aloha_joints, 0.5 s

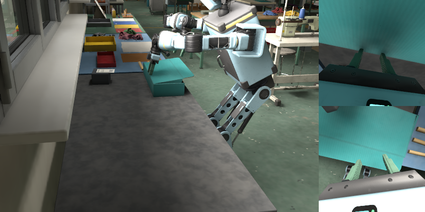R joints 119 28 -80 134 81 -101 76, 378 -78 181, 30 2 -95, 44 -89 12, 62. L joints 119 16 -97 85 78 -78 -110, 586 43 97, 26 0 -97, 1 100 0, 49. Torso joints 395. Base. Camera 893 1990 710, -17 -90 -40, -98 18 2
[2.084, 0.285, -1.699, 1.486, 1.360, -1.360, -1.914, 0.45, 2.073, 0.489, -1.392, 2.333, 1.412, -1.755, 1.329, 0.56, 0.395, 0.000, 0.000, 0.000]

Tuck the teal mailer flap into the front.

[2.068, 0.280, -1.708, 1.475, 1.354, -1.348, -1.917, 0.45, 2.111, 0.374, -1.474, 2.323, 1.376, -1.727, 1.752, 0.56, 0.397, 0.000, 0.000, 0.000]
